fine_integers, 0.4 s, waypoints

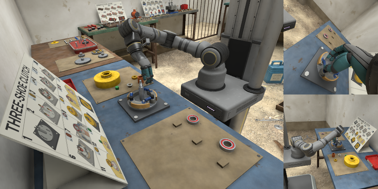R 428 -30 87, -1 3 -100, 12 99 3, 22, tips 12 22 104, 20 57 105, 5 57 105. Base. Camera 731 495 405, -39 -75 -54, -86 51 -8
42821,-3007,8735,-1892,-31217,-513,2226,1210,2205,10427,1978,5719,10528,533,5663,10509,0,0,0

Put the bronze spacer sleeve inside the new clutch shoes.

39443,-13481,8470,-9942,-29774,-81,2241,1226,2220,10429,1970,5715,10512,486,5665,10509,3,1,0
